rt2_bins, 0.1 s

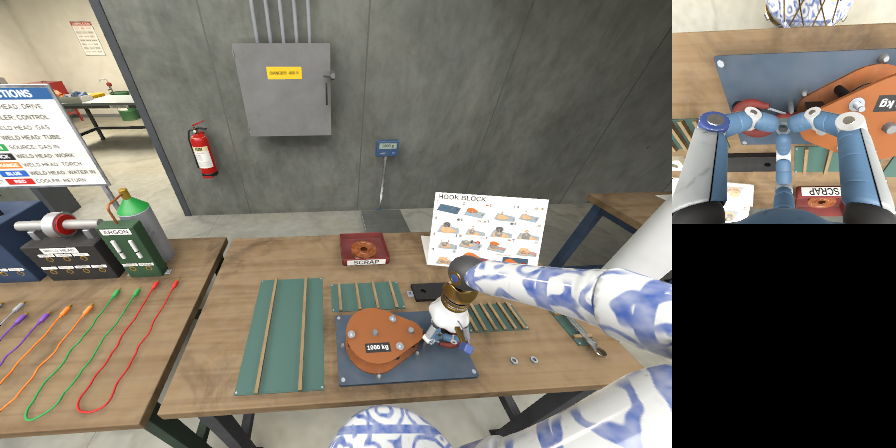R 374 -128 104, 0 -1 -100, 49 87 -1, 12, tips 0 -15 131, 12 6 132, -12 6 132. Base. Camera 27 150 743, 80 0 -60, -1 -100 0

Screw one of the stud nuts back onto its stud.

0 130 148 128 128 129 168 255 128 128 128 128 128 128 128 128 128 128 128 128
